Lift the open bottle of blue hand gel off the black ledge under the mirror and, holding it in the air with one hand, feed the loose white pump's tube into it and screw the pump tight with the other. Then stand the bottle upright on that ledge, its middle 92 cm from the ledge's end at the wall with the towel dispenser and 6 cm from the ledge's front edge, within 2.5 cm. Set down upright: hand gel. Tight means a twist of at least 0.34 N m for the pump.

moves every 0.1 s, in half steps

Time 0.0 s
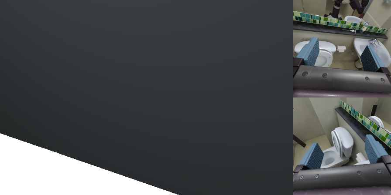C534 R452642558566518427427495432094e404710629 L596632551433518428426486565094e674695600

R500500500500500500476
R508506483506496492500
R520512459516492480500
R531518435528488469500
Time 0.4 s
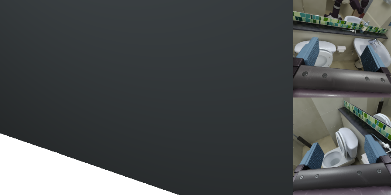C534 R454644552571517432430508429084e404710627 L596632551433518428426486565094e674695600

R538524420534484461500
R543526409535484454500
R547528397537488448500
R546530388538498443500
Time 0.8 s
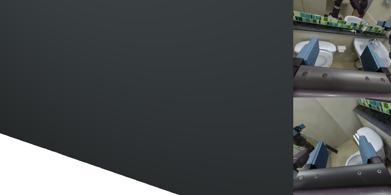C534 R464649531582506443449551431070e403708616 L596632551433518428426486565094e674695600

R542532385535508441500
R536532385530518440500
R532532387528526440500
R523528408520524449500
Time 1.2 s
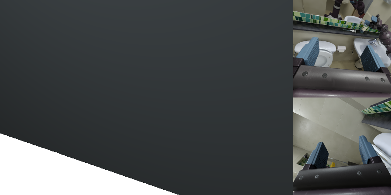C534 R472656507572485432471582451070e404707606 L596632551433518428426486565094e674695600

R512518440512518466500e494480482
R504512460507514475500e494478485
R502512466508512478500e496482486
R505514465506510479500e501492483
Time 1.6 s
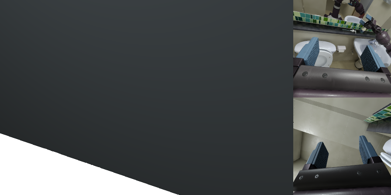C534 R473659497561476424484590459070e404703601 L596632551433518428426486565094e674695600

R505510468505508481500e527540473
R504516460509510476500e566600456
R502530437518516468500e607634437
R501540419524520463500e631630426
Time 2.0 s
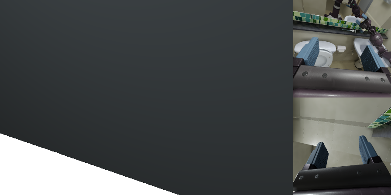C534 R474664486548472417500595469070e417721592 L596632551433518428426486565094e674695600

R498548416534528474500e629596426
R486554422545536492500e604554432
R473552437552540511500e565512439
R465550457556540522500e527482444
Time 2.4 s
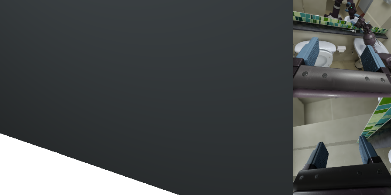C534 R470675470523502403498600502070e438733577 L596632551433518428426486565094e674695600

R460544476557540518500e506468448
R457542486561540508500e501460447
R455536495562542499500e496450448
R456532503561542495500e468426454
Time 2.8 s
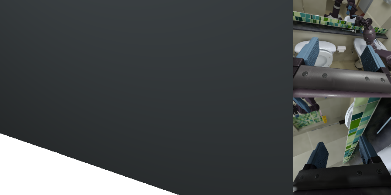C534 R462683467494546411501589546070e439725566 L596632551433518428426486565094e674695600

R457530512561540495500e444404465
R456528513561540498500e442390466
R457522519560542502500e454386468
R457520525560542505500e468390469
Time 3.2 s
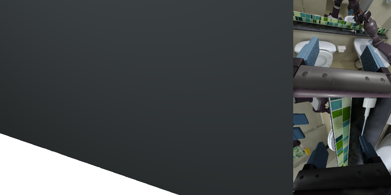C534 R452690471471579446522560577070e428703558 L596632551433518428426486565094e674695600

R462516525557538505500e479398472
R466514524553534504500e489408476
R473510517543528504500e491416482
R480506515532522502500e492420488
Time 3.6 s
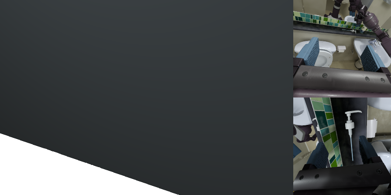C534 R445693475460590486540531586070e424682553 L596632551433518428426486565094e674695600

R487504510520514501500e494444495
hold
R500502500
hold
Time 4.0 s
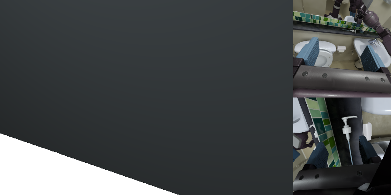C534 R444693476459591493544526586070e423675553 L596632551433518428426486565094e674695600

R500500500500500500460
R501518496504500498500e501496498
R504546485508498493500e505492494
R506568479510498490500e509496492
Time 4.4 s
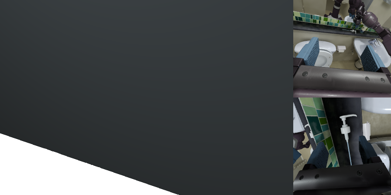C534 R445700474462593497544521587062e424674552 L596632551433518428426486565094e674695600

R508578478512496489500e513500487
R505574481510496490500e516510487
R505568484508498491500e517522488
R503558490505500494500
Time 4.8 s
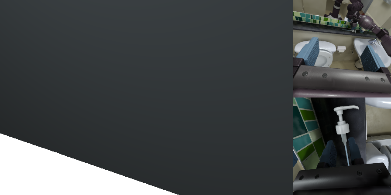C534 R446716470469595503543511589030e427676549 L596632551433518428426486565094e674695600

R501550496
R501540498
R500528500
R500516500
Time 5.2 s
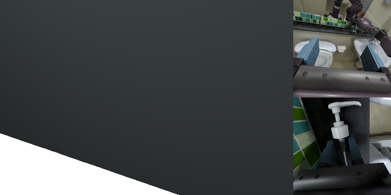C534 R446723470469595504544511589030e429680549 L596632551433518428426486565094e674695600

R500510500
R500508500
R500506500500498500470
R500504500
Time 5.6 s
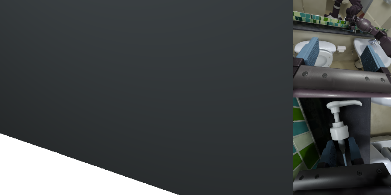C534 R446725470469595503543511590030e429681549 L596632551433518428426486565094e674695600

R500502500500500500500
hold
hold
hold
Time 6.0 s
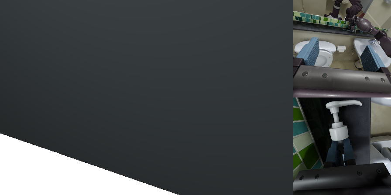C534 R446725470469595504543511590011e429681549 L596632551433518428426486565094e674695600

hold
R503486503
R509464508
R516442515501502498500
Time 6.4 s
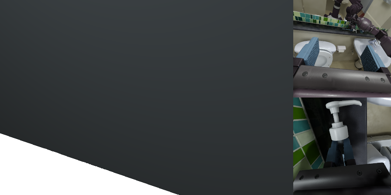C534 R447720471469595504543511589011e428680549 L596632551433518428426486565094e674695600

R522430520505504494500
R535432530513508484500e493456499
R551442541521514471500e494446498
R559458548527520463500e494450501
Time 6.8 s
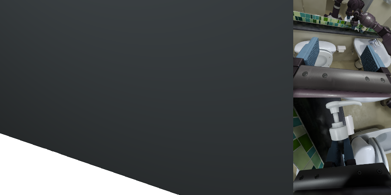C534 R456706478485598516551494586011e427671549 L596632551433518428426486565094e674695600

R561474549531522458500e496460502
R558486546532524457500e495468503
R557486544534524455500e494472508
R553486543535524456500e494478508
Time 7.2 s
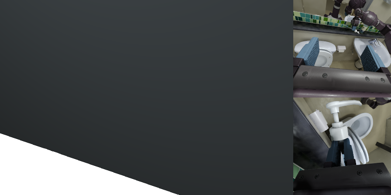C534 R469703489520590539556457571011e425663550 L596632551433518428426486565094e674695600

R550486540535522459500e495484506
R545488536537522460500e493494505
R542488534540522463500
R539486534542522464500
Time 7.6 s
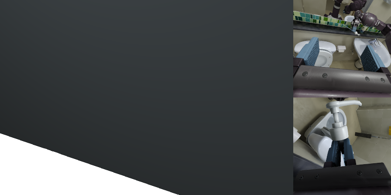C534 R479700497550566556549425544011e424662551 L596632551433518428426485565094e674696600

R541482535542522464500e492504507
R545482534542522467500e492502509
R549484532544524471500e491494511 L500502500500500500462
R550488530544524477500e496478505 L490506490504500495500
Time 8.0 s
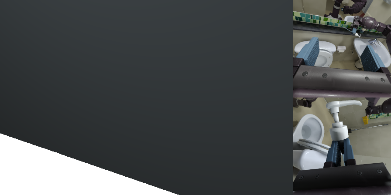C534 R489696504572532562534406509011e422662553 L596633551433518428426486565094e674695600

R550488525539524483500e500458503 L474512479513502487500
R551488520537524486500e504452501 L464516471518502481500
R552490519537526489500e508458496 L454522465522502476500
R556490514539530490500e508458499 L447528457527502473500
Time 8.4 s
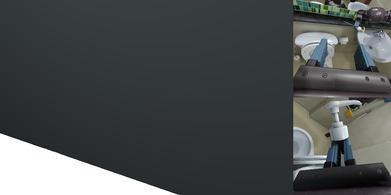C534 R500693509585507552523406475011e423653553 L587637544436538433425488565056e671687593

R558490511540532489500e508464499 L435532447532502467500
R559492509540534489500e504478501 L426536443536504462500
R559496504543536488500e497496503 L419540438541504459500
R556496501543538485500e495506503 L418538436542502457500
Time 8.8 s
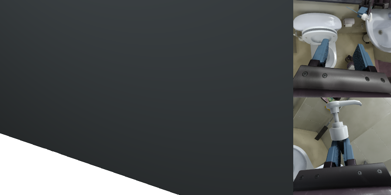C534 R513692510595486527504418443011e424649553 L571645531451572451423491564056e657670578

R552496499541536484500 L418538436539504457500
R549494496541536481500 L420534440539504457500
R547496496541538481500 L424532444538504459500e389418459
R545498495539538480500 L427532447536504462500e392404475
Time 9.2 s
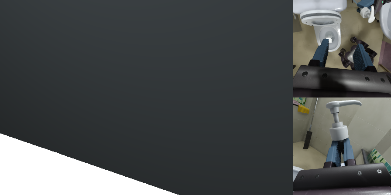C534 R524691510595470493476440423011e423651553 L554653518476594477423496564056e634653566

R545498492539536480500 L438528450532502467500e390416483
R543498491539538480500 L444524455527502470500e382432490
R542500490539538480500 L452530464523502475500e394448497
R539500490538538482500 L461536471518502481500e410470500
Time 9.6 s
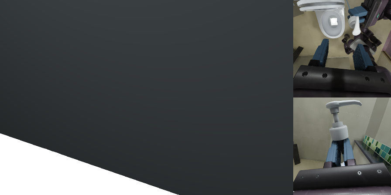C534 R533690508583464458447470421011e426657550 L542659509497600497424500565056e610638564

R539502490538538482500 L479542481512502489500e446500497
R536504490535536482500 L492544491
R530504491530530485500 L498540499
R522502495524524489500 L499532502
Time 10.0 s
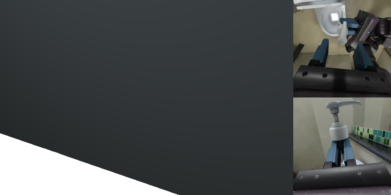C534 R541691506566469432427495432011e433663543 L541668507500600500424500565056e603640563

R511502496516514493500 L499518502
L498508499
R500500500
L500500500
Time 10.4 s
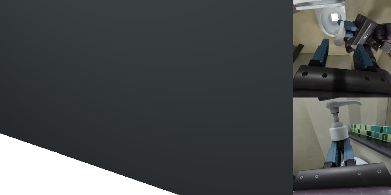C534 R541691506563471427424500435011e435665541 L540669507500600500424500565056e604641563

L500500500500500500494
L503522497
L502548494
L503558493
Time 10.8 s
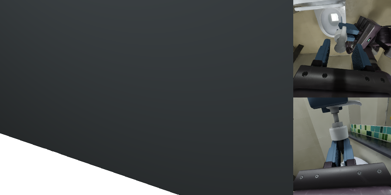C534 R541692506563471427424500435011e435665542 L541676506500600500424500565050e605644562

L502550494
L503538497
L503528497
L501522496
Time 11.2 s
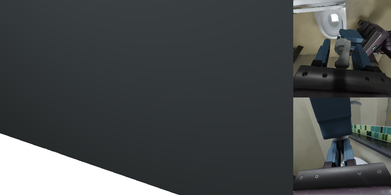C534 R541691506563471428424500435011e435665542 L541684505500600500424500565050e606649562

L500516497503500500460
L500506500503500500460
L502500501500500500460
L500500500498500499460
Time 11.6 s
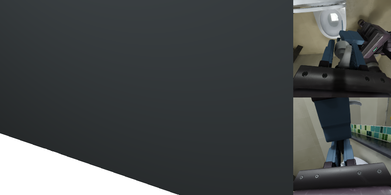C534 R541691506563471428424500435011e435665542 L541685505500600501424500565032e605650561

L500500500500500500467
hold
R502500501500502500523
hold
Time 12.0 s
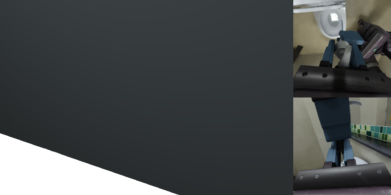C534 R541691506562471427424500435011e435665541 L541685505500600501425500566032e605650561

R500500500
hold
hold
hold
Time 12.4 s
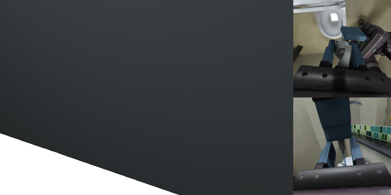C534 R541691506562471427424500435034e436665541 L541685505500600501424500565032e605650561

R499500502
R483508517497498503500e488492508
R464516535495498506500e472490521
R468510531 L500500500e500486503
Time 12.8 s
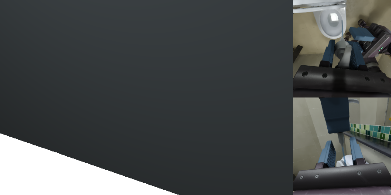C534 R537693511563471428424497435034e433664544 L541685505500600501424499565032e605650561

R486504514 Le499470504
Le499462507
R501502498 L501502498e497460507
L499500502e495458509
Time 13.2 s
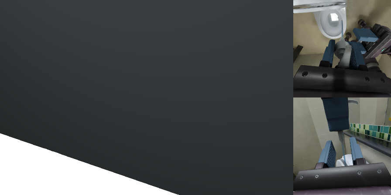C534 R536694511563471428424497435034e431664545 L541685505500600501424500565032e605642563

Le492460509
R494500501495500506540 L503496500500498500500e492462509
R470504509480498522540 L501478498500496500500e494468508
R448506517466494539540 L500460500498488499500
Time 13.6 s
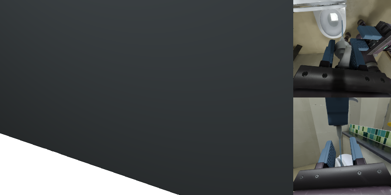C534 R532694513567471432426482435034e429662547 L542682505500600500423500563032e603634565

R442504515458494549540 L499454502498464499500
R447502509456494552540 L499456502500442500500
R451504504457494553540 L501464498500432500500
R450504501459494551530 L500468497500428500500
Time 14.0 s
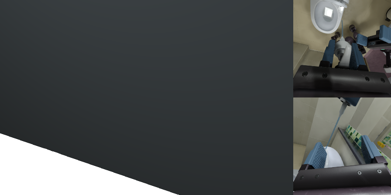C534 R520695515580480444446436446086e418653559 L542673505500600500403500525032e602629566

R450504501459494551500 L500470500498426499500
R453504501459494554500 L499468502498426499500
R453504501460496555500 L500468500500426500500
R452504500462498554500 L500468500500428500500
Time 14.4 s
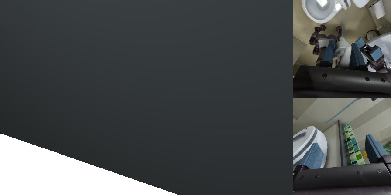C534 R510696515587498450480407470094e411645571 L541666505500600500405500469032e600624568

R452506500462496554500 L500468500501428498500
R453504501462496554500 L500468500500426497500
R452504500462496554500 L500470500498426499500
R452506500463494555500 L500468500498426499500
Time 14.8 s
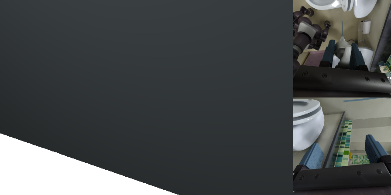C534 R499697515585519451521402499094e407638583 L541659505500600500436500423032e597619570

R453506498465494556500 L501468498500426500500
R450506498465494556500e488484547 L500468500500426500500
R450504498466494558500 L500468500498426499500
R450502498466492558500 L500468500498428499500
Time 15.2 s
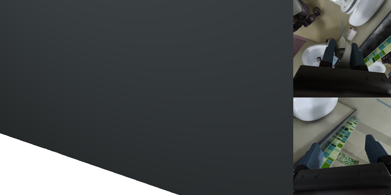C534 R488698515574541447560424525094e405634593 L541652505500600500486500401032e594615573

R449506500468492559500 L500472500498436499500
R450506498471490559500 L501478498500444500500
R450504498471490559500 L500480500500454500500
R447504499471488561500 L500484500500464500500
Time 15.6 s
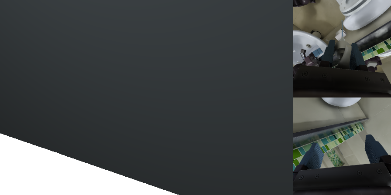C534 R477700514556557440583465544094e407626599 L542647505500600500526500403032e591613574

R447500499471488561500 L500492500500482500500
R447502499474488561500 L500498500500494500500
R447502499477486561500
R447502499478484562500
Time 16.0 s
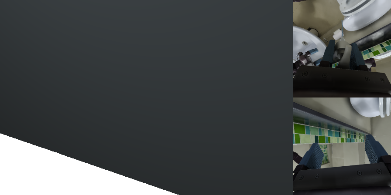C534 R465700514534566433582514555094e411617602 L541646505500600500531500405032e590613575

R446500497478484562500
R446500497480484561500
R446500497481484562500
R444500499483484563500
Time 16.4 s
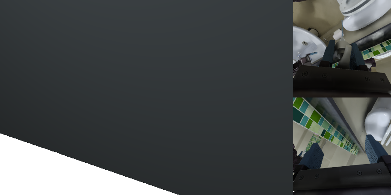C534 R453700513512565425557557559094e415612603 L541646505500600500531500405032e590612575

R444498499485484563500
R446498497485484563500
R446498497485482563500
R446498500487482564500
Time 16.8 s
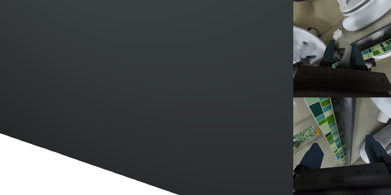C534 R441700513493558419515581556094e417608602 L541646505500600500531500405032e590612575

R446498500489484565500
R447498499490484564500
R447498499490482564500
R447496499490482564500
